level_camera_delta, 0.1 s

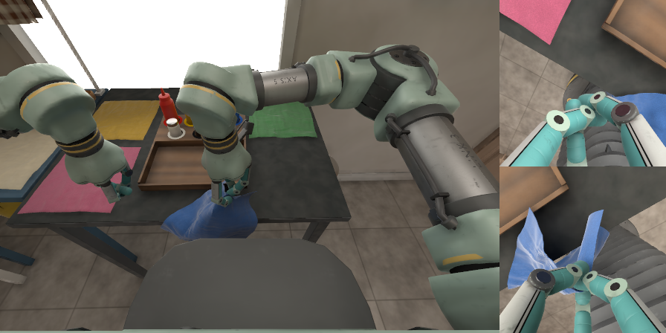R -35 397 260, 9 100 0, 52 -5 -85, 10, tips 0 -1 146, -13 2 141, -22 13 145. L -294 398 253, -8 100 0, 48 4 88, 5, tips 0 2 144, -17 10 133, 6 -7 137. Base. Head 0 50. Camera 511, 0 77 64, 100 0 0

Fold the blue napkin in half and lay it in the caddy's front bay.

R500500500500500500501t500510494i499490496m508495496 L500500500500500500495t500503501i518489511m481499508 B500500500
